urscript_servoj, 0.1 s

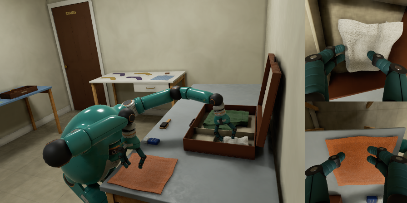R joints 139 84 -79 129 -62 93 71, 385 -189 930, 0 -1 -100, -100 -9 0, 46, tips 0 -32 145, 12 31 146, -12 31 147. L joints 126 67 -89 66 -83 78 31, 699 306 861, 23 2 -97, 97 6 23, 47, tips 0 33 145, 12 -31 146, -12 -31 147. Torso joints 311. Base. Camera 916 -888 1506, -47 82 -31, 88 46 -10
servoj([2.4323, 1.4628, -1.3712, 2.2455, -1.0855, 1.6267, 1.2402]) # right
rq_move(161) # right
set_thumb([0.000, -0.032, 0.145]) # right
set_index([0.012, 0.031, 0.146]) # right
set_middle([-0.012, 0.031, 0.147]) # right
servoj([2.2063, 1.1617, -1.5543, 1.1531, -1.4481, 1.3643, 0.5426]) # left
rq_move(160) # left
set_thumb([0.000, 0.033, 0.145]) # left
set_index([0.012, -0.031, 0.146]) # left
set_middle([-0.012, -0.031, 0.147]) # left
set_torso([0.311])
set_base([0.000, 0.000, 0.0000])

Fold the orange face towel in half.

set_middle([-0.012, 0.031, 0.146]) # right
servoj([2.2256, 1.1607, -1.5472, 1.1403, -1.4438, 1.3905, 0.5338]) # left
set_middle([-0.012, -0.032, 0.147]) # left
